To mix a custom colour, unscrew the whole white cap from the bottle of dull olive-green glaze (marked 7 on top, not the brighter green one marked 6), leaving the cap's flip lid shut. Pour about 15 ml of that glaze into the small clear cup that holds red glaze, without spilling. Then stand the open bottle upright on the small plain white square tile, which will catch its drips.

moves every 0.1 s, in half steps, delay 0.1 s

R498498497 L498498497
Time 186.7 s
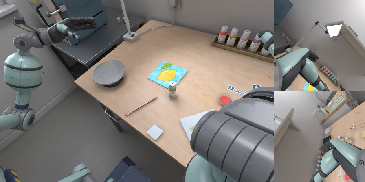C552 R557546296534505594587537467096t515488623i521606624m504606625r487607622e519610228 L441565380595517475476496403096t515512623i521394624m504394625r487393622e352615320

hold
Li501500500r500511501
Li502500500m501500500r500542494
Li502500500m502500500r502563467
Lr503551448
Lr503523456
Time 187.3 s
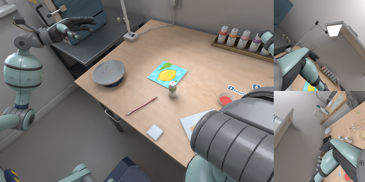C552 R557546296534505594587537467096t515488623i521606624m504606625r487607622e519610228 L441565380595517475476496403096t515512623i523395624m505394625r488450602e352615320

hold
Lr500500492
Li500502501r500499496
R497504500498496497500 L508504494505504504500t500496501i500507501m500504500
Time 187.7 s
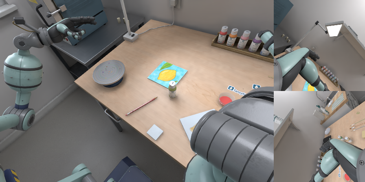C552 R557546296534505594587537467096t515488623i521606624m504606625r487607622e519610228 L441565380595517475476496403096t515512623i523394624m506394625r490460568e352615320

R497514502494490495500 L524512489514512509500t500493501i500510501m500507500
R497524502490486493500 L536518485521518514500t500490501i501511500m500510500
R497530502488484491500 L544520482523522517500t500490501i501510500m500511500
R495532504487482490500 L547522479525522519500t500490500i500510500m500511500
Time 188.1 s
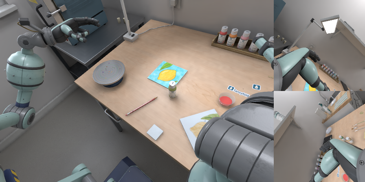C552 R557549297528508596590533471096t515488623i521606624m504606625r487607622e519612224 L446567379592525470468503405087t515505624i523405626m506401625r490459566e353613322

R496532505486480488500 L550524480525522519500t500489500i500510500m500511500
R495534506486480488500 L549524478526524518500t500489500i500504500m500511500
R495536506487480490500e509508456 L549522478526524518500t500490500i500504500m500505500
R492536509487478490500 L549522478526524518500t500496500i500504500m500505500
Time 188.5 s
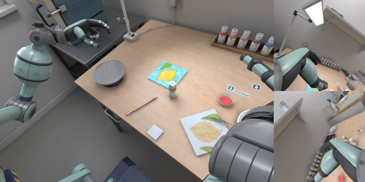C552 R555558299514517597596522482096t515488623i521606624m504606625r487607622e520615212 L457574374580545460449515415059t515490625i524417626m506417625r490459566e357608330

R490538507487478490500 L550522480526522518500t500497500
R490538507490478490500 L550522477525522519500t500493499i500504499m500505499r500500499
R490540510490478490500 L550522477525522519500t502473495i499513498m500514497r500500497
R488540511490478490500 L550522477526522518500t500499500i500501500m501501500r500501500
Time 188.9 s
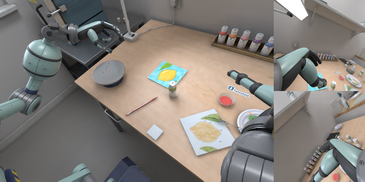C552 R553567301500525597599514496096t515488623i521606624m504606625r487607622e521617203 L468580369565563458433521428046t515483624i524422625m506421625r490459566e364604336

R487540512490478490500 L549522478526522518500t499508501i500496501m501496501r500500501
R487544512491476492500 L550522477526524518500
R485544514491476492500 L549522475526524518500
R484544515491476492500e509492476 L551524474525522519500t500502500
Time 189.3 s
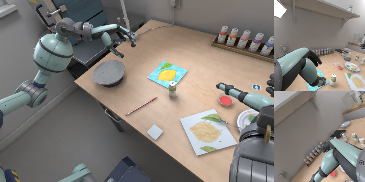C552 R550576304486533593599508512096t515488623i521606624m504606625r487607622e521617195 L478586365549578461419523446049t515485624i523421626m507421625r490460566e374600341

R481546515494476492500e510490480 L549522475525522519500
R479548516495476494500 L550522477526522518500
R479548519495476494500 L551524474526522518500
R477550520495474494500 L551524474526524518500
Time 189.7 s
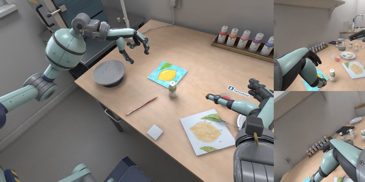C552 R546587308472538588595503530096t515488623i521606624m504606625r487607622e523616190 L488592361531590470409519464050t515486624i523421626m507420625r490459566e385595344

R477552520496474495500 L551524474526524518500
R475552519498476497500 L551526474525522516500
R473550521500476497500 L552528473525522516500
R475546519500478497500 L553534474523524517500
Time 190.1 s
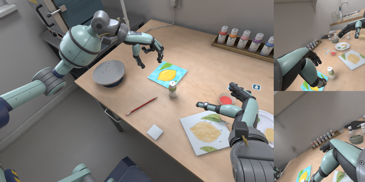C552 R540598312457542580588501547096t515488623i521606624m504606625r487607622e524615187 L499598356514598484402512484050t515486624i523421626m507420625r490459566e398591344

R476540518502480499500 L557540476522526516500
R478536517502482499500 L557544476518524511500
R479532516502484499500 L553546480514520509500
R481526512501486502500 L544544485509516506500
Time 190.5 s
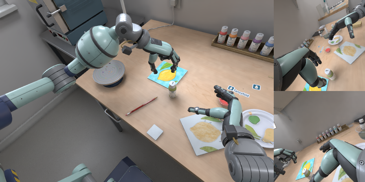C552 R535608316446542573580500559096t515488623i521606624m504606625r487607622e525614188 L511607352502600497400502503050t515486624i523421626m507420625r490459566e411588341

R483522510501488502500 L534538489506514501500
R488516507 L522526493
L508512497
L499500498500500500500
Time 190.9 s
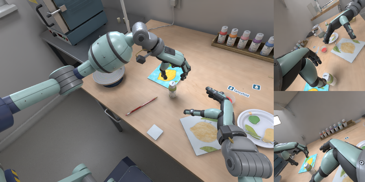C552 R533612318441541570576500565096t515488623i521606624m504606625r487607622e526613189 L518614351500600500401500511050t515486624i523421626m507420625r490459566e416588339

hold
hold
hold
R496498498
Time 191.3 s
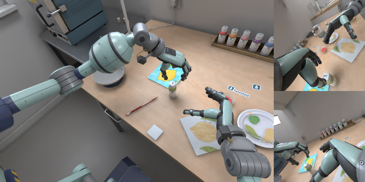C552 R533612318441541570576500565096t515488623i521606624m504606625r487607622e525613189 L518614351500600500401500511050t515486624i523421626m507420625r490459566e416588339

R495496496 L496496495
R494496495
L496496495
hold
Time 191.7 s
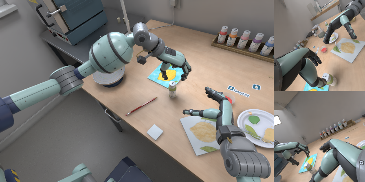C552 R532612318441541570576500565096t515488623i521606624m504606625r487607622e525613188 L518614351500600500401500511050t515486624i523421626m507420625r490459566e416588339

hold
L492518499t500497500i500502500m500502500
L489538498t500495500i500505500m500505500
L489548498
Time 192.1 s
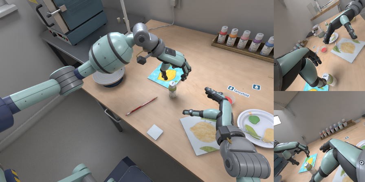C552 R532612318441541570576500565096t515488623i521606624m504606625r487607622e525613188 L517617351500600500401500511048t515484624i523422626m507421625r490459566e415590338

L493542500t501484498i500508499m499507499r500500499
L494536499t500499500i500501500m500501500r499500500
L496528498
L498516497
